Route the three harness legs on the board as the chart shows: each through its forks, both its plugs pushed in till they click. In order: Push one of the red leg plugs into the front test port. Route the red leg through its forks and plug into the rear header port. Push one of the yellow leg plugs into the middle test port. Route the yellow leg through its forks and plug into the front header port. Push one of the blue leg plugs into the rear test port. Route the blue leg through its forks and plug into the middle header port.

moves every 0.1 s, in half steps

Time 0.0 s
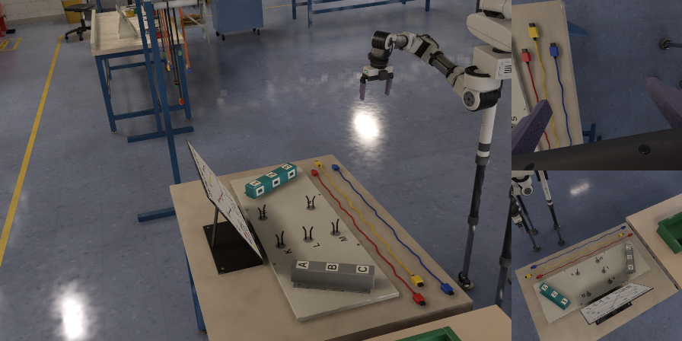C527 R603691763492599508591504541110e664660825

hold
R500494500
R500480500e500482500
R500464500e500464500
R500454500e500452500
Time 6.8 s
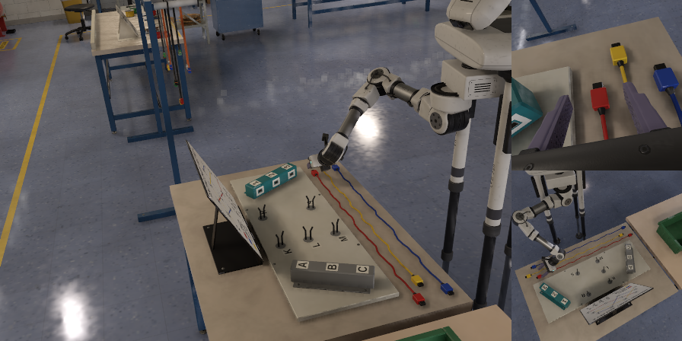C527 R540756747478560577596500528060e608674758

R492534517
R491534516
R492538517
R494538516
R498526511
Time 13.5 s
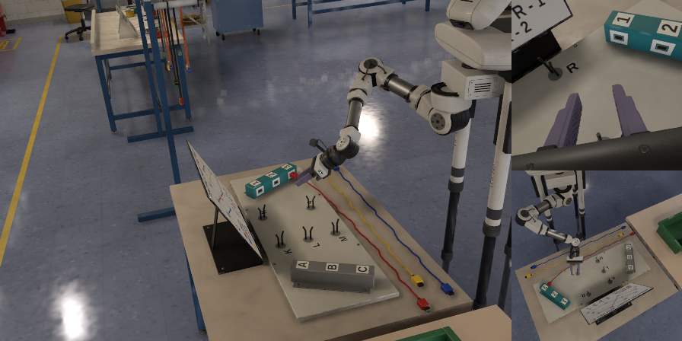C527 R518739680422562513516499599037e596660747

R498494390501458497500e470500474
R500494389501458497500e469496472
R502496392499458498500e470496470
R507498392499458498500e470494470
R513498395499458498500e473496470
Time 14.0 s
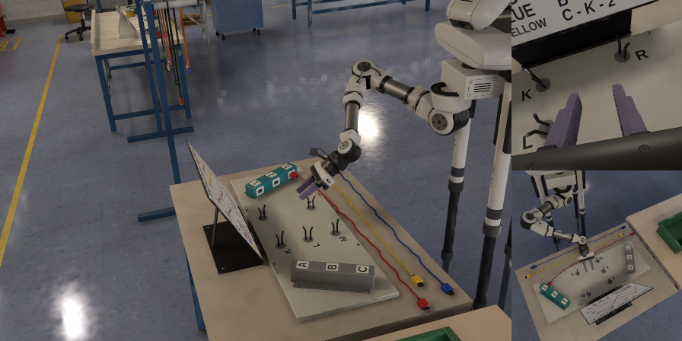C527 R519738653424563485480499598037e588660739

R520498394501460497500e473516477
R527500397499460496500e476528485
R534502400498458497500e477520480
R540502403497458499500e477504472
R546500404498458501500e475502466
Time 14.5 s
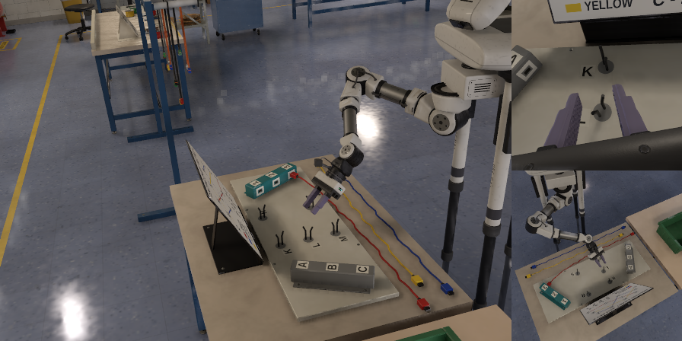C527 R526738627435564459447500585037e581663733

R552502405498460501500e473500463
R558504408498460501500e473500460
R567506409497458499500e475506464
R572506410499458498500e474526469
R576506412497458499500e474528465
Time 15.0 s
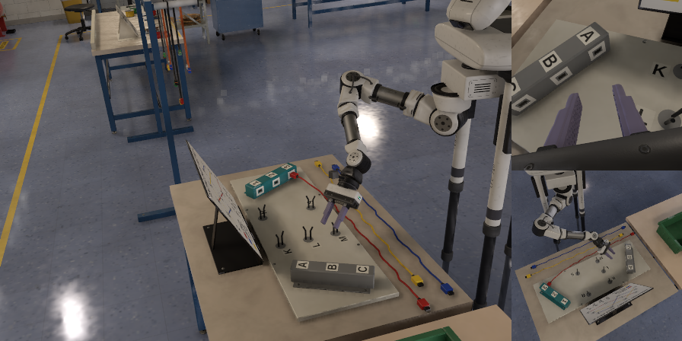C527 R542739604454563438420501560037e574665723

R579508413498458501500
R580508415498458501500
R580506415500458500500e472494434
R581508416497460499500e474502436
R581508416497460499500e475508430
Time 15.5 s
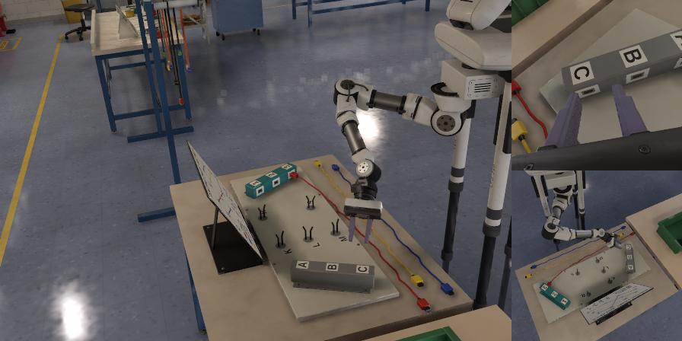C527 R562741582478562425404501528037e567667709

R582508418497458499500
R582506418498458501500
R582506418498460501500
R581508419500460500500
R575512425500458500500
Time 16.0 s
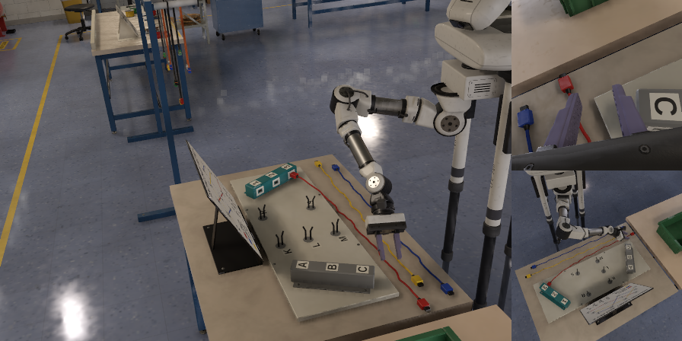C527 R583743561506561421400501493037e563664686

R566518434498460501500
R550534445498474501500
R533548456
R518562466e490570463
R509564474
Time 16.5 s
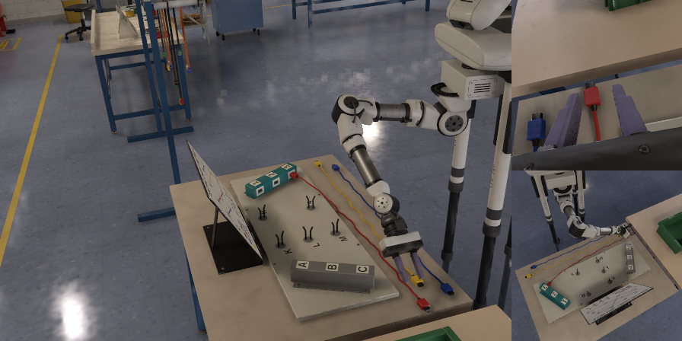C527 R595753548521561424403500474037e562668667

R504544485500500500500
R502518496
hold
R501500502
hold
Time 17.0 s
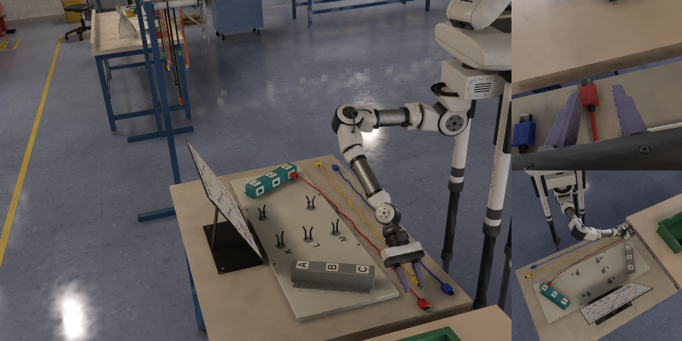C527 R596759546521561423403500474037e562674665

R508508494500498500500
R527522487500496500500e500538486
R534538479500496500500
R524544479
R507536486
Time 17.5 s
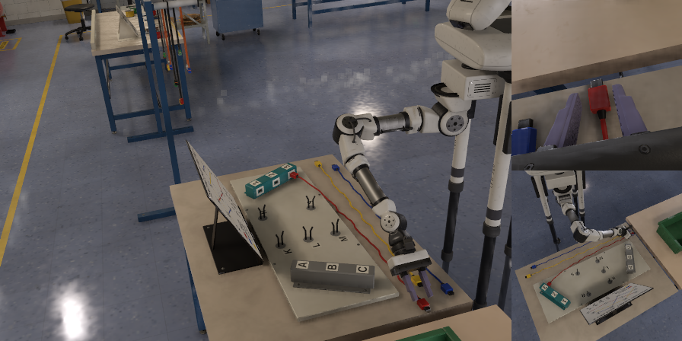C527 R601765543522561424404500472037e562683662

R503520493
hold
hold
R500498500500500500463
hold
hold
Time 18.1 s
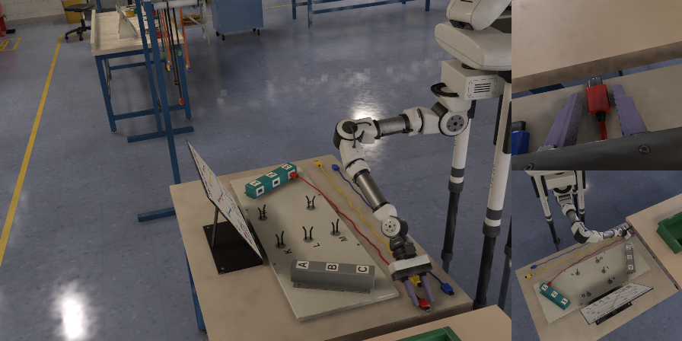C527 R601767542522561424404500472037e562686661

hold
hold
hold
hold
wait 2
Re498514511
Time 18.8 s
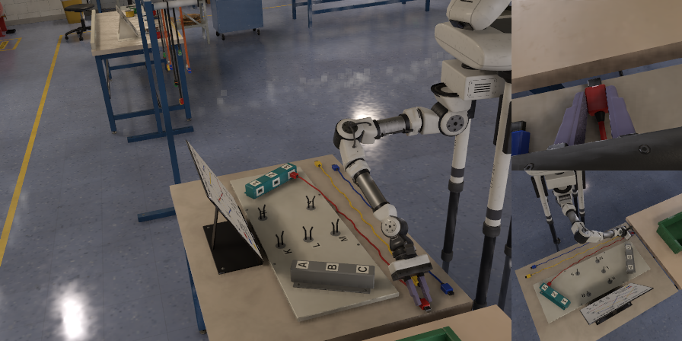C527 R601767542522561424404500472023e562686661

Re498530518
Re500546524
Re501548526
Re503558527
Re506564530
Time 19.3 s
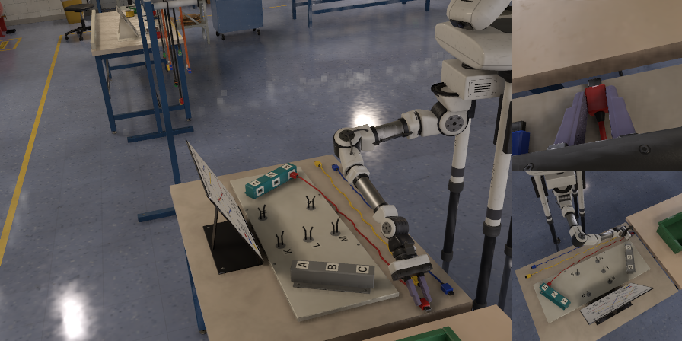C527 R601767542522561424404500472023e562696667

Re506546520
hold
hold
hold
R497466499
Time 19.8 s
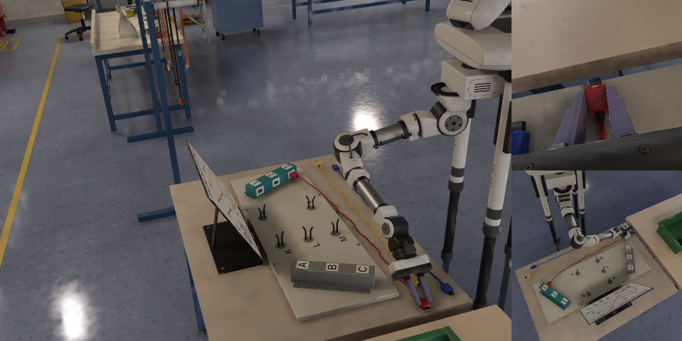C527 R601767542522561424404500472023e563702670

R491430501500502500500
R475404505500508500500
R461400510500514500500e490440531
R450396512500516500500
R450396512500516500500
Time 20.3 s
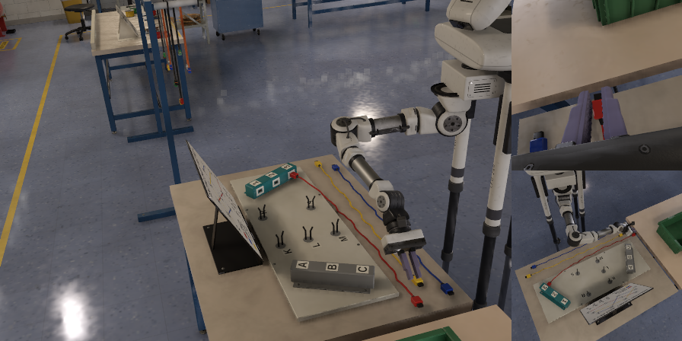C527 R592743544515561422402500481006e561689675

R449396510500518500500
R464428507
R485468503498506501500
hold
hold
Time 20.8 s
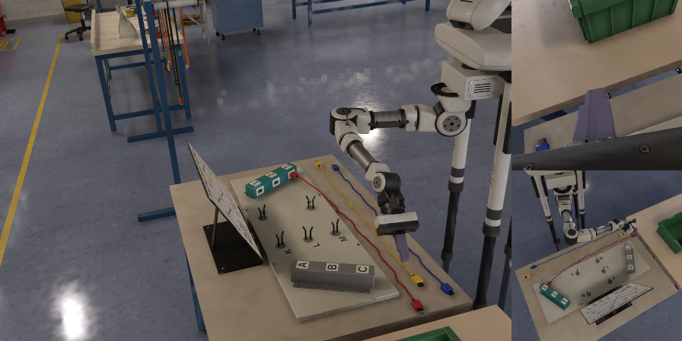C527 R587731545509561421401499488000e560681679

hold
R500500500500500500537
hold
hold
hold
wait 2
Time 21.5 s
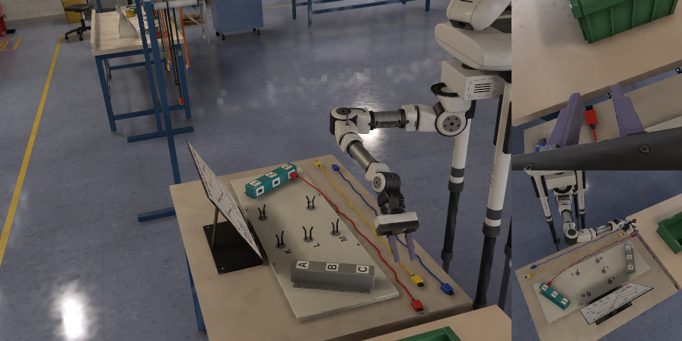C527 R587731545509561421401499488037e560681679

hold
hold
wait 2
R505516504506494501500
R513546513513484501500
R520568515517478503500
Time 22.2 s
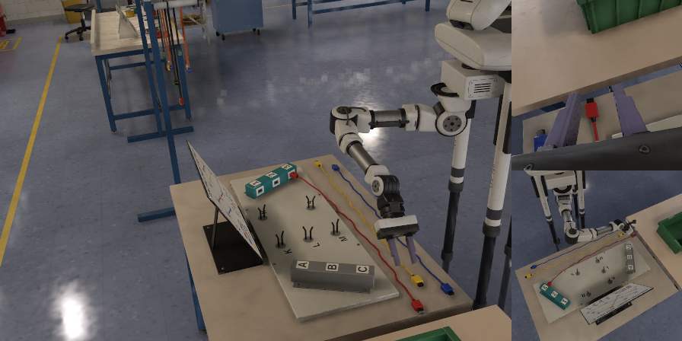C527 R588737547514565425402499482037e560680678

R521574513518478502500
R517570503514484503500
R510566493
R509564484
R507560481
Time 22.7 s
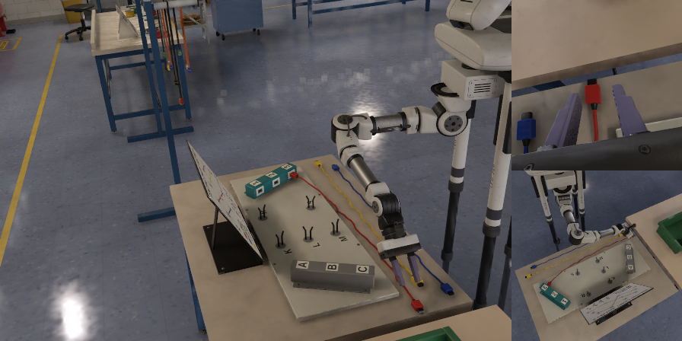C527 R592754546519571432404500473037e561685672

R506548484
R502524492
R501506497500500500500
hold
hold
R514518495500508500500
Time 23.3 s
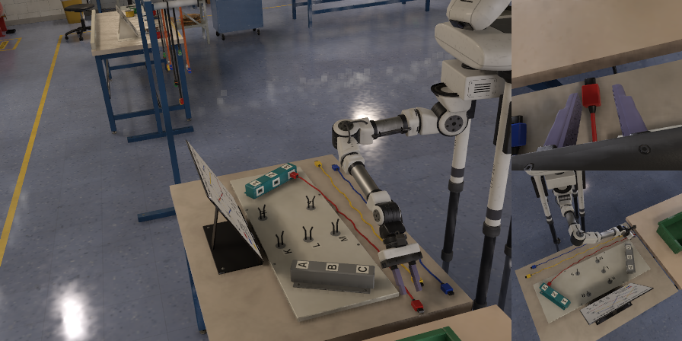C527 R592758544519571432404500473037e561689669

R527534489500516500500e505532482
R528544484500514500500
R512540482
R502528489
R499512496
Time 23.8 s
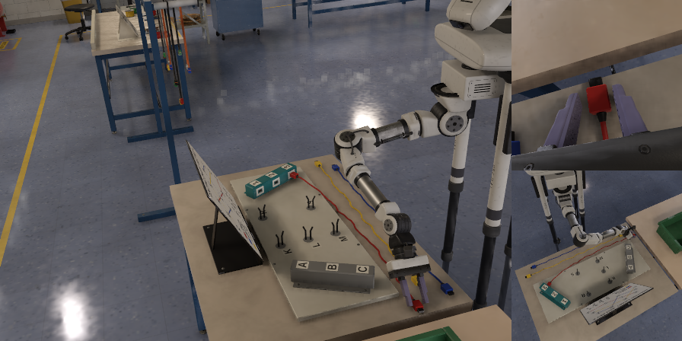C527 R596767541514571431402500480037e563697664

hold
R500500500500500500463
hold
hold
hold
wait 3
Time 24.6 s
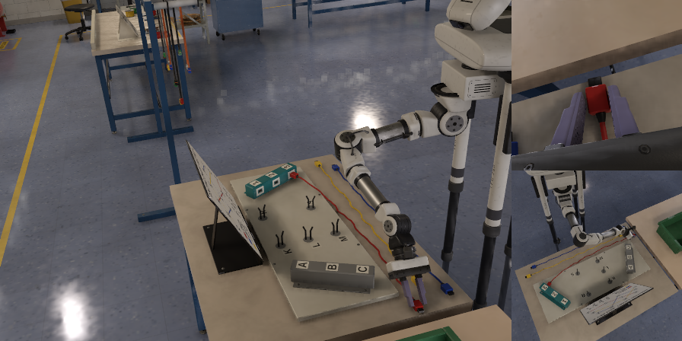C527 R596767541514571431402500480027e563698664

hold
hold
hold
R496462501
R489426502
R470402506500502500500e491422516
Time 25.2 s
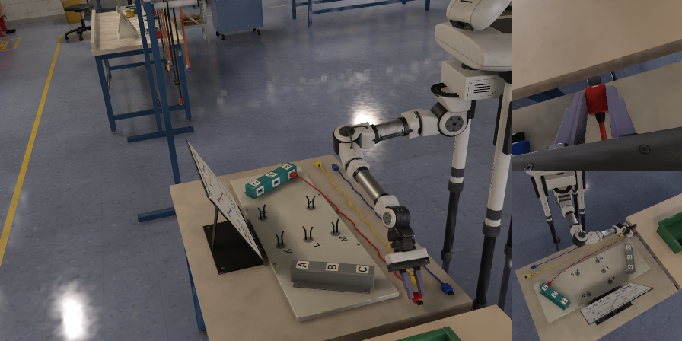C527 R595758541514571431402500481023e562693665

R456400510502504499500
R445396511502506499500
R444398514500506500500
R443396512500506500500
R443396512500506500500
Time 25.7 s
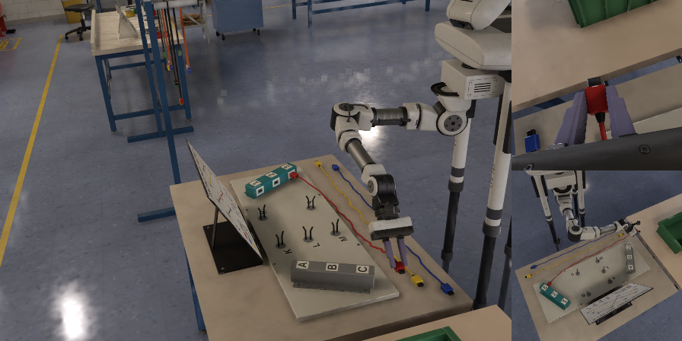C527 R582735544510571430401500485023e561675673

R443396512
R441398513500504500500
R440398511500506500500
R439400510500506500500
R435404508503506501500
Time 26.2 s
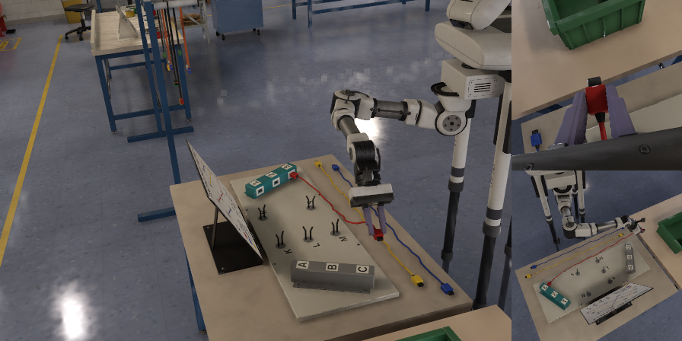C527 R566706547507571430401500490023e562666679

R430406507503506501500
R426408502501506502500
R422412499500506500500
R418418497502508499500
R416424497503508501500
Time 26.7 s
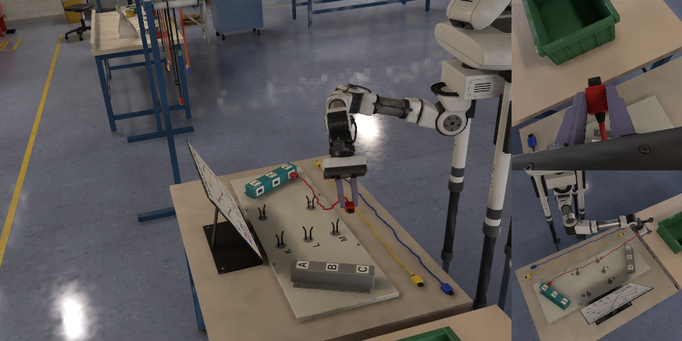C527 R549686547504572431400501495023e563660676

R416446489501508502500
R413474482501506502500
R410510474500506500500
R415532471498506501500
R445530479
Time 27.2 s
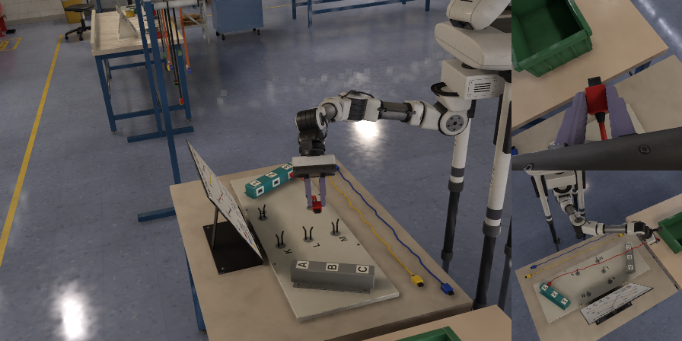C527 R525683542500573431400501500023e565661663

R479514490
hold
R502500499
hold
hold
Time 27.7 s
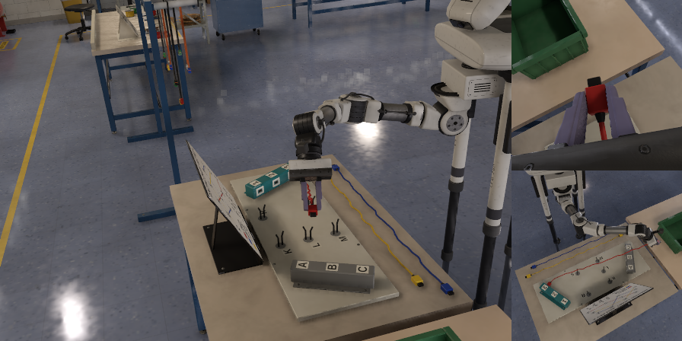C527 R524684541500572431400500501023e565662661

hold
hold
hold
R502498499
hold
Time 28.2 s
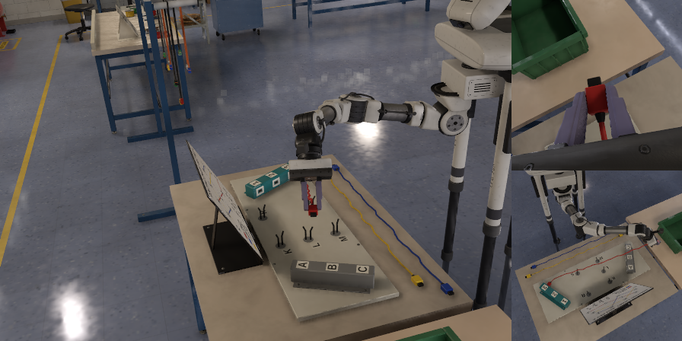C527 R524683541500572431400500501023e565662661

hold
hold
R489518505
R480534509
R473548506502504499500
R473550499503506501500
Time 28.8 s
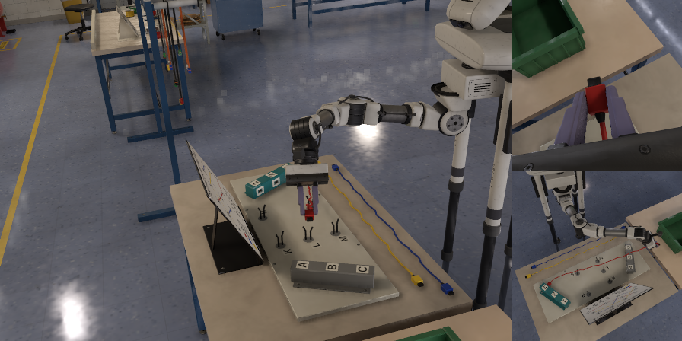C527 R521689542499573431400500501023e564665661

R474552493503506501500
R474552493503506501500
R474550493503506501500
R474552491503506501500
R483552485506508501500
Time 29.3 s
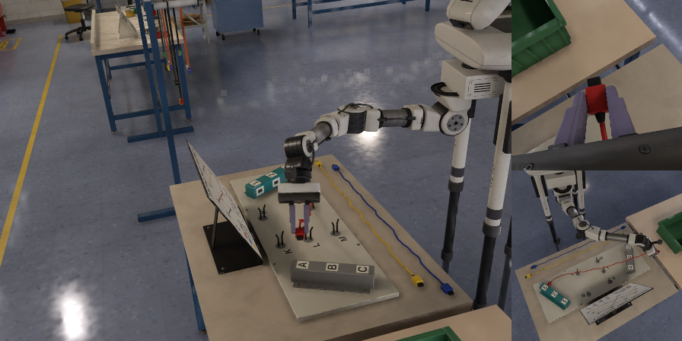C527 R515701541496574433400500506023e564671657

R491550480508510502500
R497532485508508502500
hold
hold
hold
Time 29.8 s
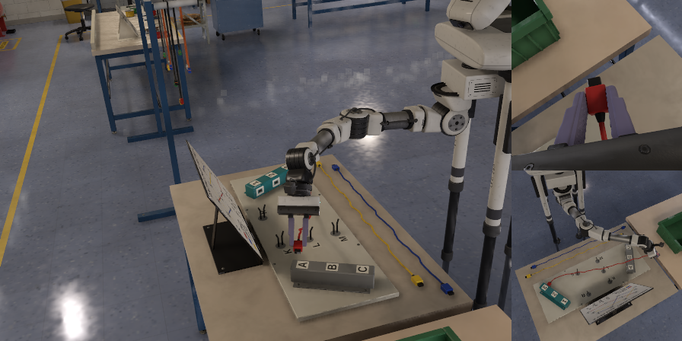C527 R514709538492577437401499511023e565672652

hold
hold
R508508512497506499500
R513518527493510500500
R511534553490512500500
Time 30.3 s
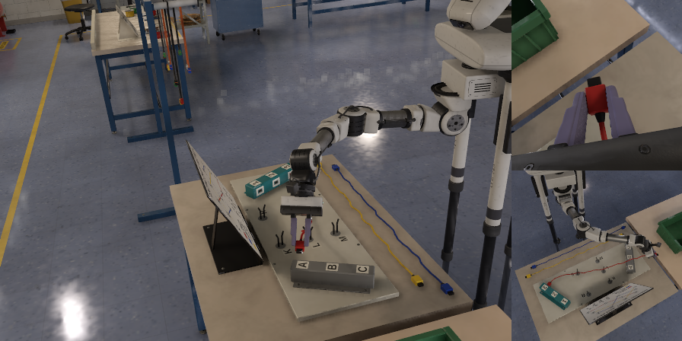C527 R515711541489575435401499516023e563672658

R508544572492508498500
R506556588494506499500
R507560592497506499500
R508564594499506498500
R508564594499506498500
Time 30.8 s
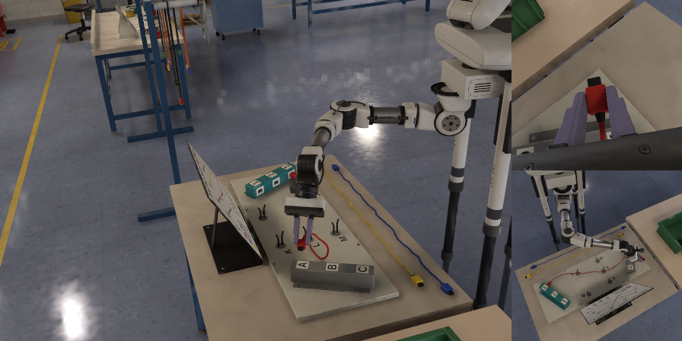C527 R517724561485573433402500522023e561677684

R508566594498508501500
R507568592498510501500
R508570591498510501500
R506572588497510499500e519516571
R504576574497502499500e518528558
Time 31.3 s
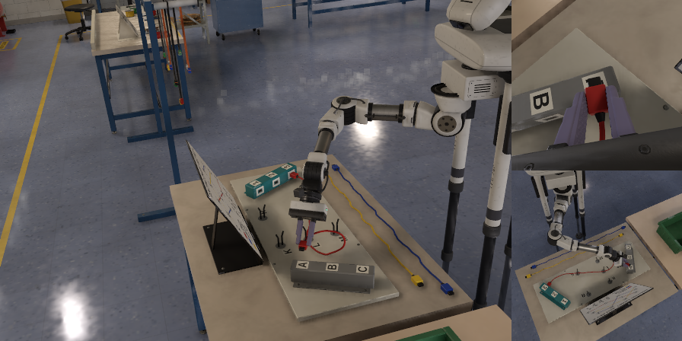C527 R518743586478571433405500531023e565681706

R504580555500494500500e516548542
R502576532500486500500
R502566513500484500500
R499542503
R497514499500496500500
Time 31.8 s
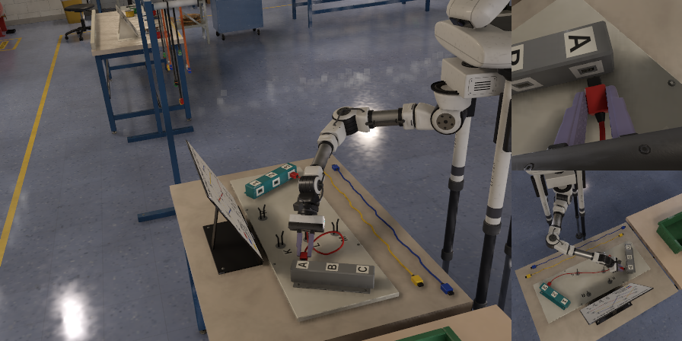C527 R518758592485571431402500522023e567694711

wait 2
R500500500
hold
R501500497
R503500486
R505504475500498500500
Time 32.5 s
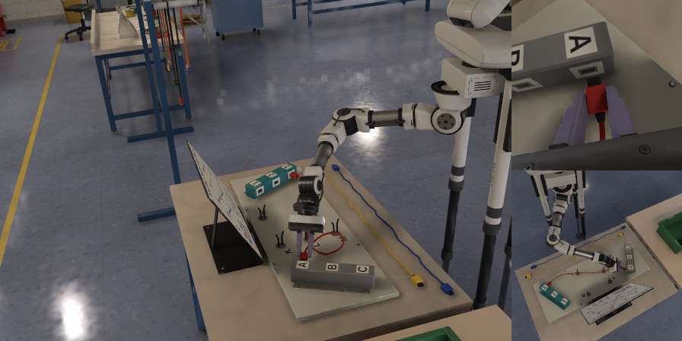C527 R518758591485571431402500521023e567694710

R505506475
R502508484
R500506493
R500506493
R498502489
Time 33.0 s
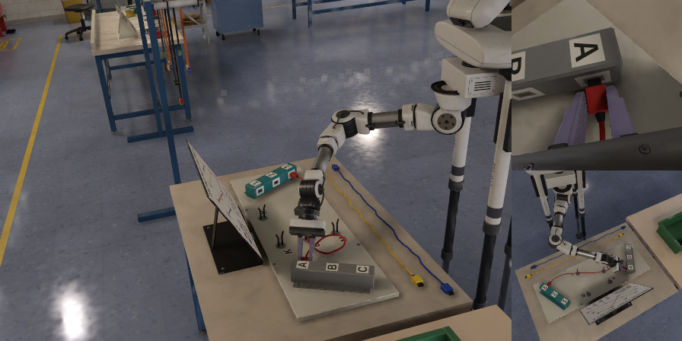C527 R519759587486571431402500521023e566695707

R497500481
R495500475
R494500473
R495500475
R496500483
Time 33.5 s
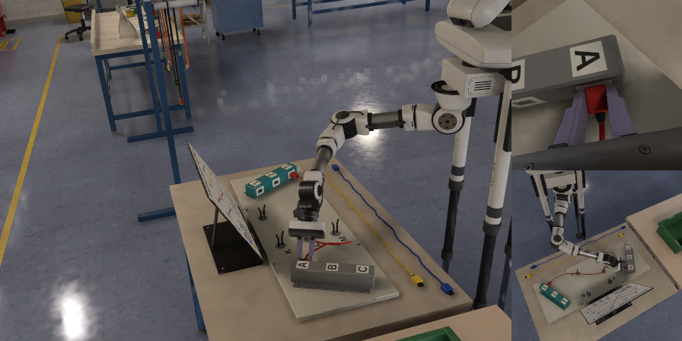C527 R519759584486572432402501520023e565695704

R498500494
R501500504
R502500506
hold
hold
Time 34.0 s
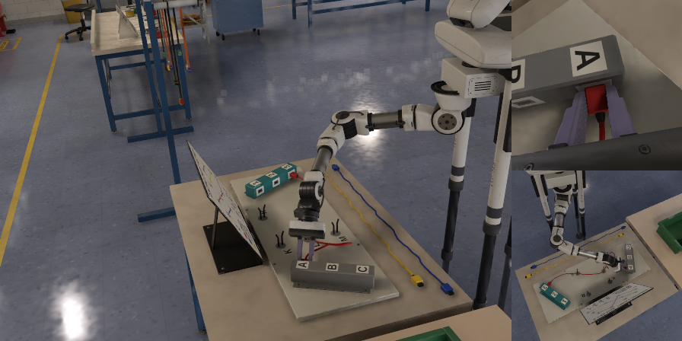C527 R519759584485570431402500521023e565695705

R502500499500500500514
R501500497
hold
R501492502
R504460517
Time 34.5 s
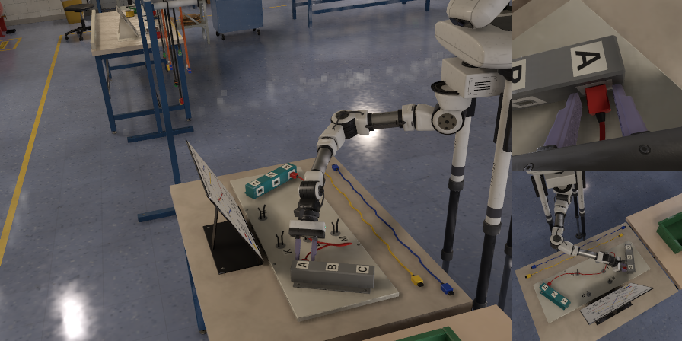C527 R519758585485571431402500521037e565695705

R505426533
R502418547500504500500
R501434555500512500500
R495458564500524500500
R489476573498534501500
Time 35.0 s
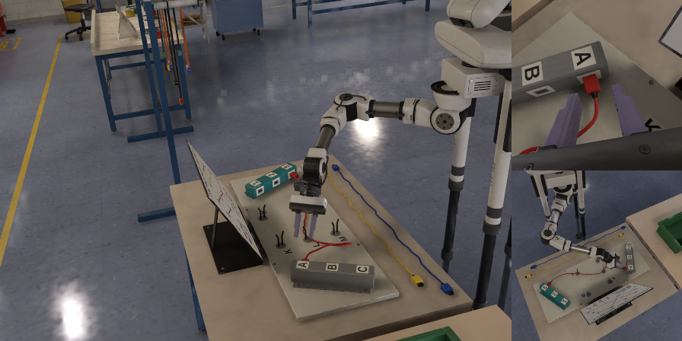C527 R519742598477570433405500532037e569682717

R486488579498540501500
R485494582498540501500
R485496582498540501500
R484496583499542503500
R485494585498542504500
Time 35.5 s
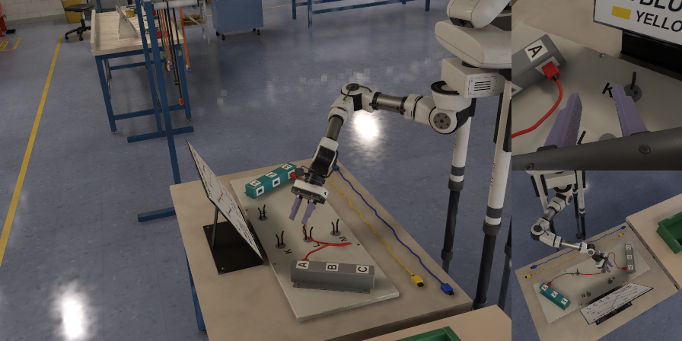C527 R515740619453569444423498563037e577678731

R485494585498542504500
R487496584498540501500
R487494584498540501500
R488494585499540503500e535526534
R489496587499542503500e534520533
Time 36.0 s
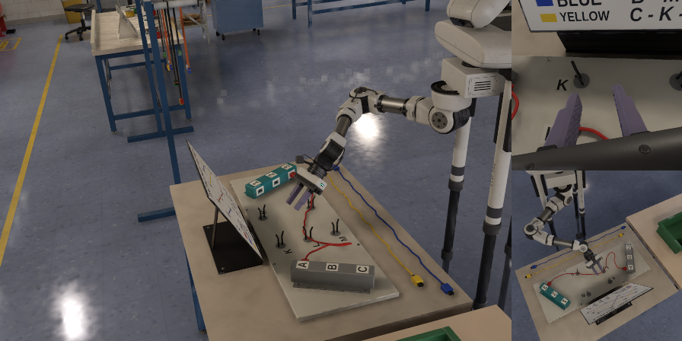C527 R511739641435567463449498586037e587686743

R491496586499542503500e532516529
R493496587498542501500e531522525
R497496589499542503500e532518526
R503500590499540503500e535518527
R507502592499540503500e537518526
